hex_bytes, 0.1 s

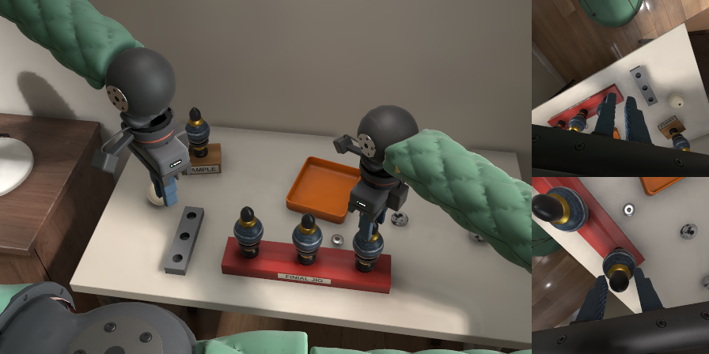R 167 761 625, 0 100 0, 60 0 80, 36. L -168 631 587, 0 100 0, -62 0 79, 14. Base. Camera 913, -2 71 70, 100 2 0

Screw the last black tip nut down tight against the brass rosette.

8008008008048006C0AB3800800800800800800DFF800800800
